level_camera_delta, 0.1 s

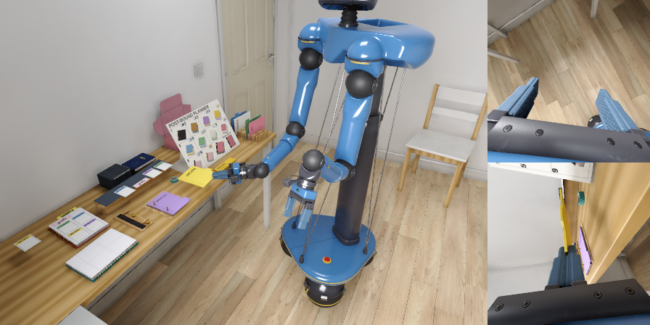R -170 845 1310, -100 9 0, 9 99 9, 3. L 153 778 901, -30 89 -35, -36 23 90, 94. Base. Camera 919, -2 51 86, 100 4 0

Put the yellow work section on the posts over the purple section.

R500500500500500500497 L500500500 B533517501
